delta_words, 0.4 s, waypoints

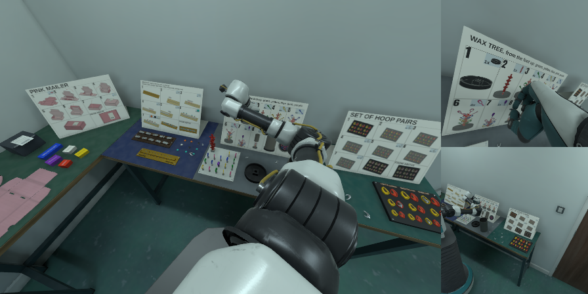R 131 471 620, 0 100 0, 74 0 68, 0, tips 18 37 106, 19 54 108, 7 44 68, -10 42 60, -22 40 55. Base. Head -48 47. Camera 663, 0 74 68, 100 0 0

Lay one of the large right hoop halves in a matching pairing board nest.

R right 1 up 1 near 2 tipaway 0t500502499i501496498m500500500r500500499l500500500 B445533379
